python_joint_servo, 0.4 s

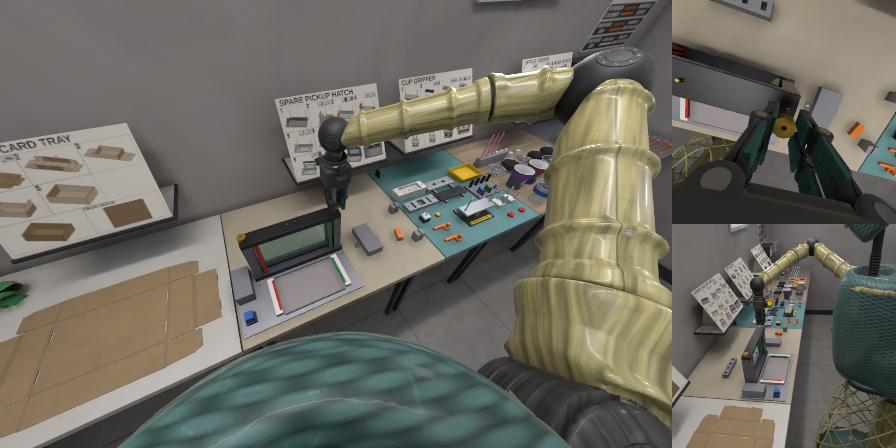R joints 116 40 62 115 103 72 54, 662 -117 260, 1 0 -100, 24 -97 0, 24. Torso joints 776. Base. Head -11 48. Camera 128 -15 763, 65 -13 -75, -19 -98 0
arm.servo_j([2.022, 0.694, 1.075, 2.007, 1.803, 1.259, 0.950])
arm.gripper.move(0.024)
torso.move(0.776)
base.move(0.000, 0.000, 0.000)
head.move(-0.191, 0.841)

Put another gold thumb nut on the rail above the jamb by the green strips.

arm.servo_j([2.007, 0.691, 1.084, 1.991, 1.798, 1.265, 0.942])
arm.gripper.move(0.016)
base.move(0.000, 0.000, -0.001)
